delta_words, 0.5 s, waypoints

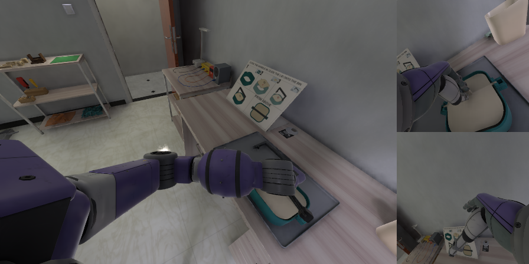R 325 -68 267, -31 42 85, 90 -16 40, 96, tips 15 -12 123, 21 106 124, 4 106 125, -13 107 122. L 293 459 196, 12 99 4, -85 13 -51, 1, tips 15 -35 124, 24 -50 126, 6 -53 125, -10 -43 56. Base. Head 28 44. Camera 546, 0 69 72, 100 0 0

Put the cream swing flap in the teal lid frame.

L down 1 open 3t500502500i500497501m500497500r500500500 B500500500
